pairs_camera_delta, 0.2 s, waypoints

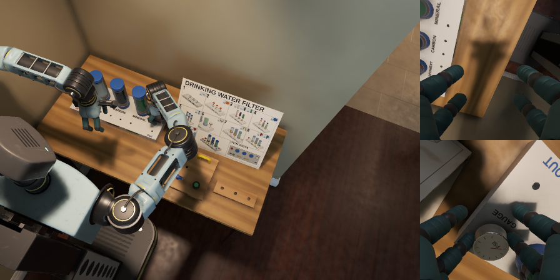R -219 -98 1420, -7 41 91, -95 25 -19, 47, tips 19 -32 131, 19 31 131, -19 26 132, -19 -25 132. L -392 -71 1115, -7 41 91, -4 91 -42, 56, tips 19 36 130, 19 -36 131, -19 -36 131, -19 36 131. Base. Camera 1322, 8 -41 -91

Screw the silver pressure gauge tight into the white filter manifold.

R: position x=+0 y=-1 z=+1 grip=+1 thumb thumb_x=+0 thumb_y=+0 thumb_z=+0 index index_x=+0 index_y=+0 index_z=-1 middle middle_x=+0 middle_y=-5 middle_z=-1 ring ring_x=+0 ring_y=+5 ring_z=-1 | L: position x=+0 y=+0 z=+0 grip=+1 thumb thumb_x=+0 thumb_y=+1 thumb_z=+0 index index_x=+0 index_y=-1 index_z=+0 middle middle_x=+0 middle_y=+0 middle_z=+0 ring ring_x=+0 ring_y=+0 ring_z=+0 | base forward=+0 left=+0 turn_left=+0.0
